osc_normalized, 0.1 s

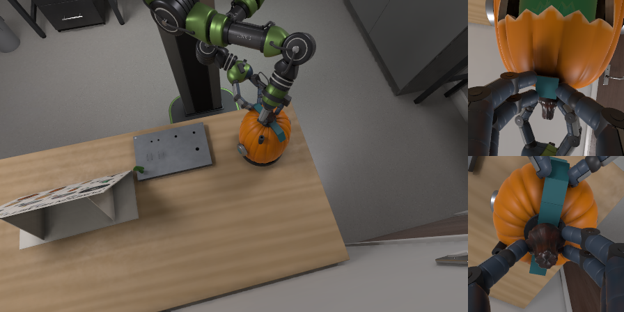R 481 190 254, 0 0 -100, -62 79 1, 35, tips 0 -28 144, 12 25 146, -12 25 146. L 406 160 217, 91 22 -34, -24 97 0, 18, tips 0 19 145, 12 -18 146, -12 -15 146. Base. Camera 851 -20 959, -35 9 -93, 23 97 1

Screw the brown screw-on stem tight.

[0.000, 0.000, 0.000, 0.000, 0.000, 0.000, 0.68, 0.000, 0.000, 0.000, 0.000, 0.000, 0.000, 0.000, 0.000, 0.000, 0.000, 0.000, 0.000, 0.000, 0.000, 0.000, 0.95, 0.000, 0.000, 0.000, 0.000, 0.000, 0.000, 0.000, 0.000, 0.000, 0.000, 0.000, 0.000]
